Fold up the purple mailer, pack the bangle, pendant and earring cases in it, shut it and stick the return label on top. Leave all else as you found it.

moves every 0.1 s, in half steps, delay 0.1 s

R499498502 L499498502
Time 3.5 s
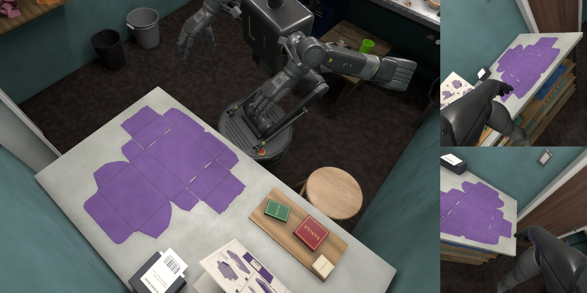C560 R484672446500600500414500450096t515488623i521606624m504606625r487607622l472604602e469640527 L543688399500600500586500550096t515512623i521394624m504394625r487393622l472396602e640659409

B501501505
B505505519
B510511537
B514515552
B516518561
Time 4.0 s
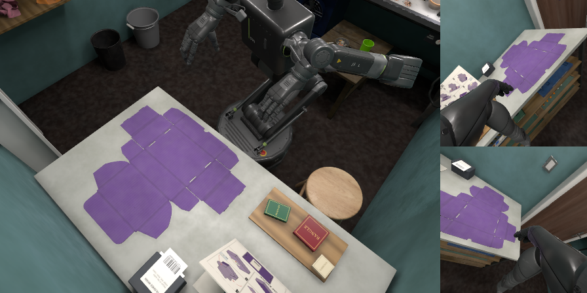C560 R489671437500600500418500443096t515488623i521606624m504606625r487607622l472604602e468640519 L551688394500600500582500557096t515512623i521394624m504394625r487393622l472396602e645659410

B517519565
B515518561
B513515552
B510511539
B505505521
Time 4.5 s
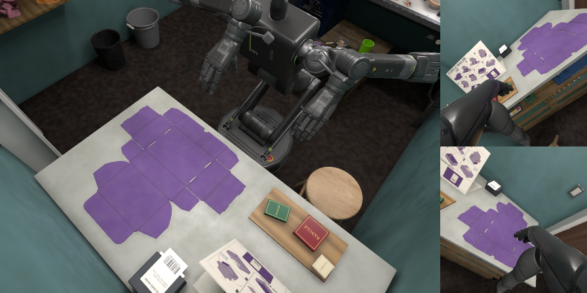C560 R508672407500600501433500426096t515488623i521606624m504606625r487607622l472604602e468640480 L578689380500600500567500574096t515512623i521394624m504394625r487393622l472396602e667659419

R496498507
hold
hold
hold
hold
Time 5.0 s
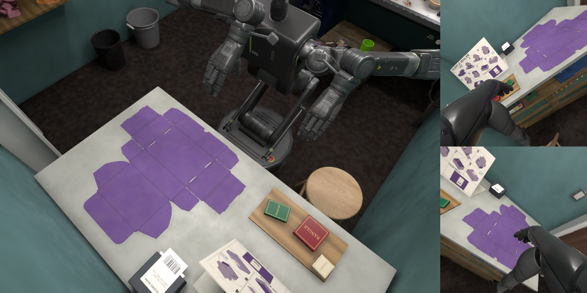C560 R508672407500600500433500425096t515488623i521606624m504606625r487607622l472604602e468640479 L579688380500600500567500575096t515512623i521394624m504394625r487393622l472396602e668659419

hold
hold
hold
hold
R502502501499500497500
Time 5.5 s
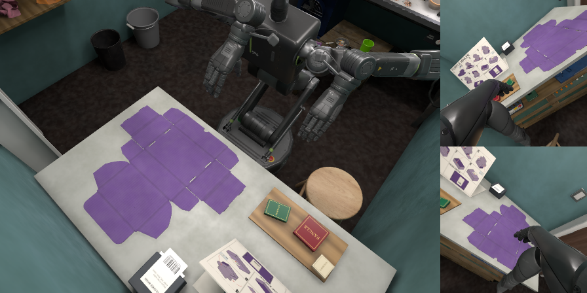C560 R508672407500600500433500425096t515488623i521606624m504606625r487607622l472604602e468640479 L579688380500600500567500575096t515512623i521394624m504394625r487393622l472396602e668659419

R509506500500500491500
R517512497503498481500
R526518497503498470500e490518493
R536524495504498460500e487520494
R546524496504498451500e481530493
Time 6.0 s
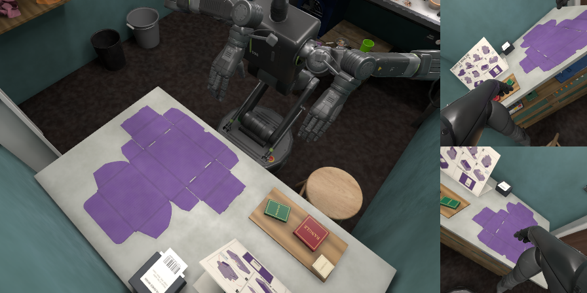C560 R513675406514599502435511425096t515488623i521606624m504606625r487607622l472604602e467643478 L579689380500600500567500575096t515512623i521394624m504394625r487393622l472396602e668659419

R556522494508500439500e477542488
R564514496509502428500e472550488
R572504495511506419500e472554488
R572488495516510410500e469564491
R566470493521516399500e470572489
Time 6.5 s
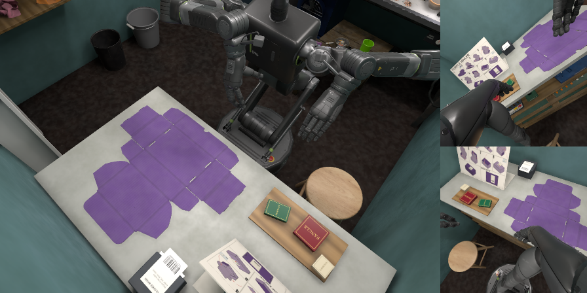C560 R533677405571569509455555430096t515488623i521606624m504606625r487607622l472604602e460655475 L579688380500600500567500575096t515512623i521394624m504394625r487393622l472396602e668659419

R554448486526520393500e470576494
R535430479533526384500e471582495
R504412469538530378500e471590499
R469404455546534371500e471598504
R427406439554536368500e476602508
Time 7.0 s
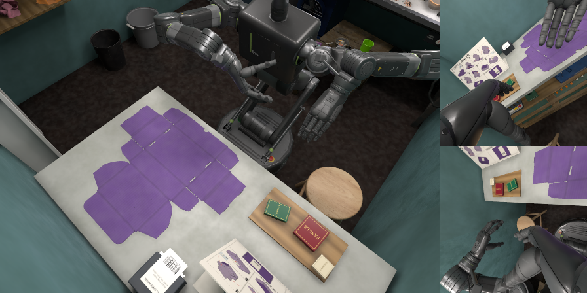C560 R540657398598479495517588456096t515488623i521606624m504606625r487607622l472604602e453675475 L579689380500600500567500574096t515512623i521394624m504394625r487393622l472396602e668659419

R382422424561536363500e480606513
R341450415567536361500e484606519
R302490409573536357500e488610525
R277540410577534357500e493610532
R264590421575534361500e497608537
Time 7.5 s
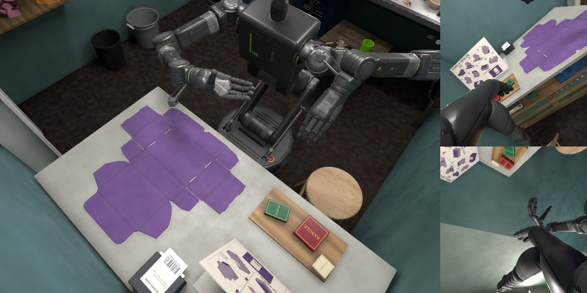C560 R498646374519423439591538481096t515488623i521606624m504606625r487607622l472604602e449700480 L579688380500600500567500575096t515512623i521394624m504394625r487393622l472396602e668659419

R265636442572536368500e500602545
R279670469567538379500e500596554
R304694499567540392500e502586559
R336706526567538406500e502576563
R371698548567530419500e500558563
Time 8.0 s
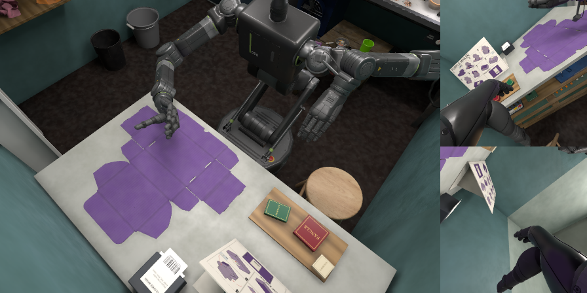C560 R444690366445490417580466451096t515488623i521606624m504606625r487607622l472604602e448722493 L578688380500600500567500574096t515512623i521394624m504394625r487393622l472396602e668660419

R405680558565524427500e498538555
R432650560561516430500e493516541
R450612556556512432500e488494525
R463574553551508434500e481474515
R473542549544506437500e479462507
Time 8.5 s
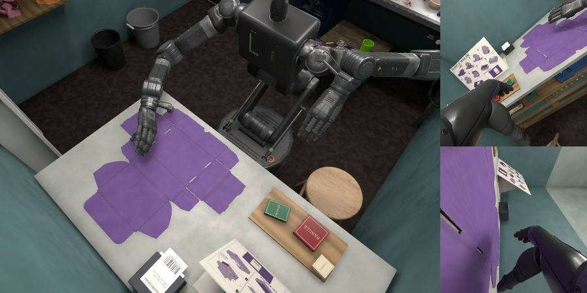C560 R427727380450561438549461422096t515488623i521606624m504606625r487607622l472604602e446724502 L579689380500600500567500575096t515512623i521394624m504394625r487393622l472396602e668660419

R482518549539506439500e479456503
R492504547535506444500e479456501
R498498546532506449500e484460501
R500492545528504453500t505496499e486464502
R505484540522502460500t505495499e487468503
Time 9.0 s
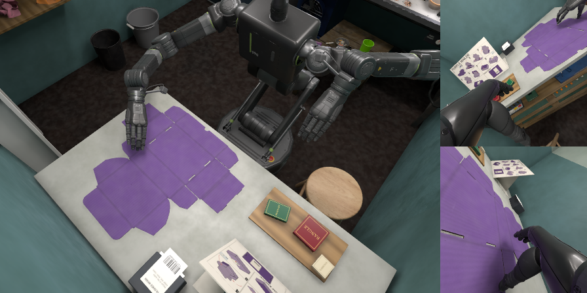C560 R427730390480590461530467410096t513490624i521606624m504606625r487607622l472604602e442716503 L579689380500600500567500575096t515512623i521394624m504394625r487393622l472396602e668659419

R506480537519500467500e489472504
R509476531515498474500t500499500e493476501
R508480524511498478500t498501500e495480502
R505484518507500486500
R503490513504500491500t499501500
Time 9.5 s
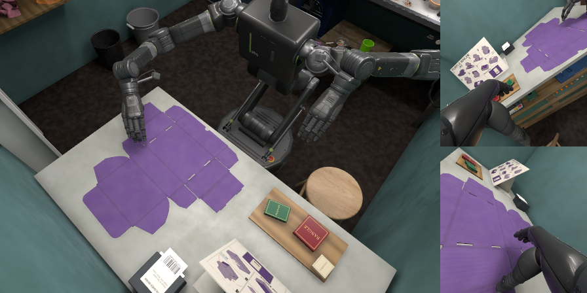C560 R429726398504596474522474406096t515487623i521606624m504606625r487607622l472604602e439709504 L579688380500600500567500575096t515512623i521394624m504394625r487393622l472396602e668659419

hold
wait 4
R501496503
hold
hold
hold
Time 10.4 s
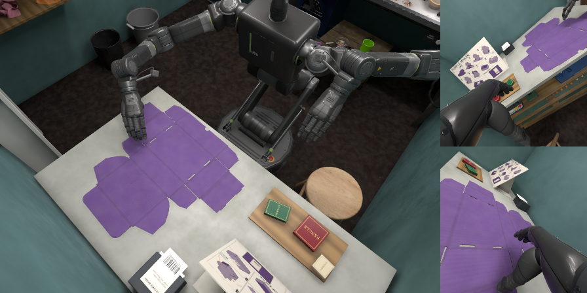C560 R429725399506597475522474406096t515488623i521606624m504606625r487607622l472604602e439709504 L579688380500600500567500575096t515512623i521394624m504394625r487393622l472396602e668659419

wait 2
Lt501500500i500499500
Lt520488503i501493497m500496500r500499500
Lt550458495i502483492m500486497r499491497l499498499
Lt558429477i504469479m500466488r498484494l495492495
Lt533413458i504471478m500466485r496471483l491486489
Lt493423456m500473483l491486486
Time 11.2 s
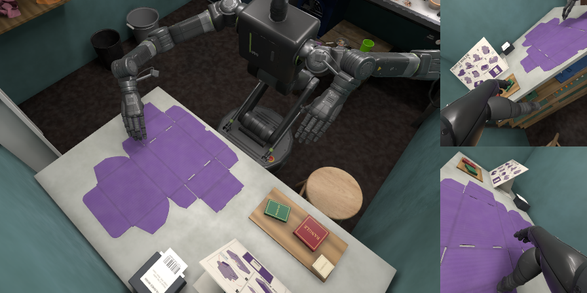C560 R429725399506597475522474406096t515488623i521606624m504606625r487607622l472604602e439709504 L578688380500600500567500575064t579444603i524368609m504362615r485375614l467388597e668659419

Lt478453472i502491491r498486489l494491490
Li501494494m501492492r499491491
Lt490494498r499493493l498497496
hold
Li501497496m500499499
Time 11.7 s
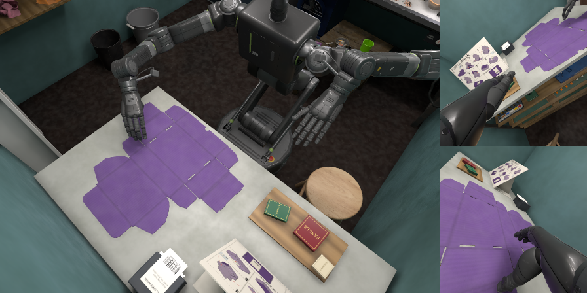C560 R429725399506597475522474406096t515488623i521606624m504606625r487607622l472604602e439709504 L579688380500600500567500575029t555396575i526358599m505347602r483355598l461381590e668659419

Rt501501501i500501500 Li501497496l499497496
Rt521512503i501509496m500505499r500501500 Lt500500499
Rt550542495i503520490m500517497r499510496l499502498 Li500498497
Rt558572477i505535476m500530490r497521491l496505496
Rt532588458i505531475m500537481r496525487l491513490
Rt494575457i503517484m500527482r496525482l489518484 Li500497496
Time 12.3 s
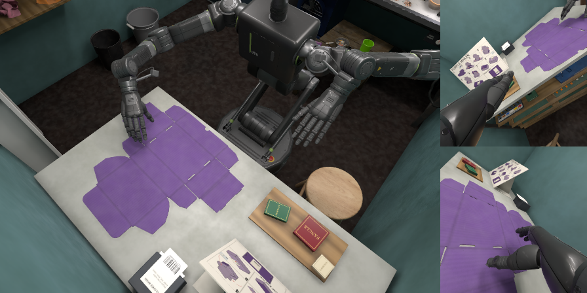C560 R429725399506597475522474406075t575541611i525633608m504631619r486623616l470606601e439709504 L579688380500600500567500575029t555396574i526359600m505346602r483355598l461380589e668659419

Rl492515485
Rt483519489i500501498m501506494r499510490l497506493
Rt492506497l499503496
Rt494503499 L490502497499504502500
Rt496502500l499502497 L459518484498514504500
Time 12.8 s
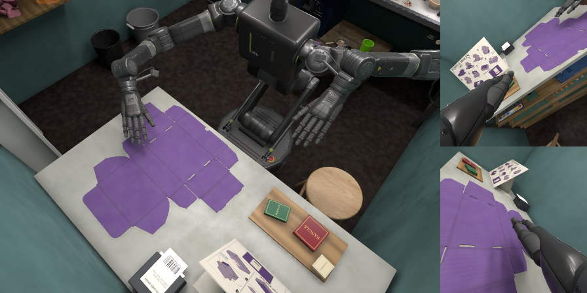C560 R429725399506597475522474406031t559602575i527643597m505654602r482644598l461622587e439709504 L578689380500600500567500574029t555396574i526358599m505346602r483355598l461380589e668660419

R499502502t498502499 L427532471497524505500
R499504502 L410542465498528508500
R499504502 L410542462497528510500e450502430
R499500502 L410540465496528509500
R500500504 L412538465496528509500
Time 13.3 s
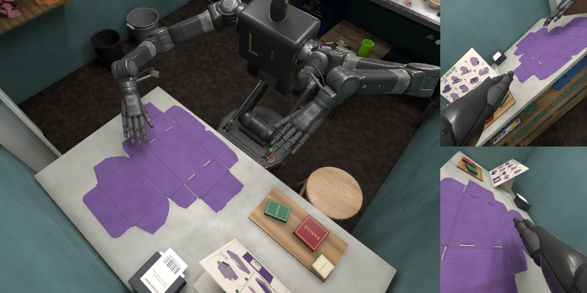C560 R429726399506597475522474406029t556604574i527643597m505654602r482645598l461621588e439709504 L560697371495600499580504559029t555396574i526358599m505346602r483355598l461380589e657660402

R500502504 L409538464496530509500
L407540463495530511500
R499502502 L405540462495530511500
L407542463496530512500
R501502503 L408540461496530512500
